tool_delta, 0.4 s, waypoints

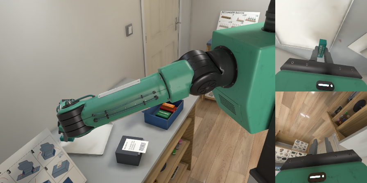R 576 710 1106, -12 92 36, -95 0 -31, 26. L -429 758 835, -28 96 4, -12 0 -99, 21. Base. Camera 1649, -4 52 86, 100 7 0

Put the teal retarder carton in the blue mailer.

R500500500 L566484433502500509494 B500500500
